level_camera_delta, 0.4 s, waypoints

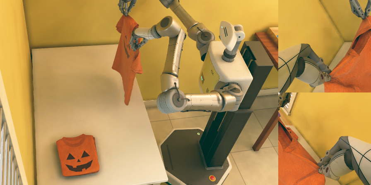R 55 1082 1619, -14 98 -11, -78 -17 -60, 0, tips 17 42 134, 26 52 135, 8 52 135, -11 52 132. L 118 1082 1338, -17 98 5, 93 18 -32, 0, tips 17 -42 135, 26 -54 136, 4 -51 135, -11 -51 132. Base. Camera 2365, 9 72 68, 99 -12 0

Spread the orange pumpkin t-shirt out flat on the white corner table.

R500500500500500500500t505537480i493479489m497488494r500501500 L500500500t505461479i493523488m501511494r500499500 B500500500
